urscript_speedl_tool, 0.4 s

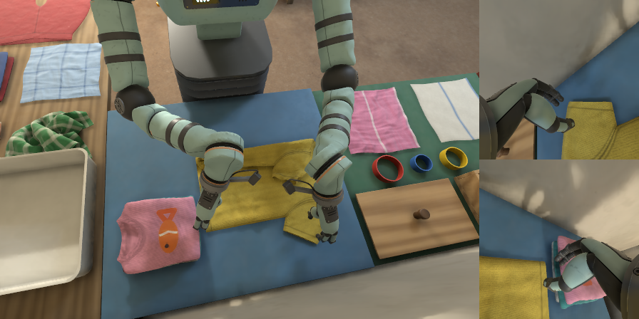R -39 614 105, 0 100 0, -47 0 -89, 37, tips 13 15 105, 17 64 105, 3 64 105. L 231 620 78, 0 100 0, -38 0 92, 37, tips 13 -14 104, 18 -64 106, 3 -64 105. Base. Camera 681, 5 92 38, 100 -6 0

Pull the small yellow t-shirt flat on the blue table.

speedl(in_tool([0.010, 0.006, 0.056, -0.01, 0.00, 0.21]), a=5) # right
rq_move(138) # right
set_thumb([0.000, 0.000, 0.000]) # right
set_index([0.000, 0.000, 0.000]) # right
set_middle([0.000, 0.000, 0.000]) # right
speedl(in_tool([0.004, -0.020, 0.045, -0.01, 0.00, -0.05]), a=5) # left
rq_move(138) # left
set_thumb([0.000, 0.000, 0.000]) # left
set_index([0.000, 0.000, 0.000]) # left
set_middle([0.000, 0.000, 0.000]) # left
set_base([0.000, 0.000, 0.000])
